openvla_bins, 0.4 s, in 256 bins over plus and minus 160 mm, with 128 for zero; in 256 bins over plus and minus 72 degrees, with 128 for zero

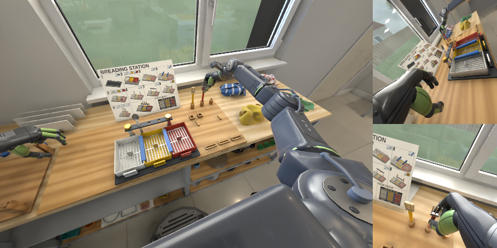R 108 -212 763, -40 68 61, -27 -73 63, 1, tips 15 35 124, 16 57 125, 7 44 69, -10 40 61, -21 39 55. L -476 87 449, 14 49 86, -55 76 -35, 41, tips 15 -19 124, 24 -75 125, 6 -75 125, -10 -40 66, -21 -39 59. Base. Camera 1375, 0 -66 -75

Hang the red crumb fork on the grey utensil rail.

131 104 79 128 128 128 0 128 129 128 128 128 128 128 128 125 128 129 125 127 129 126 128 128 128 128 128 128 110 128 128 128 128 128 128 128 128 128 128 128 128 128 128 128 128 128 128
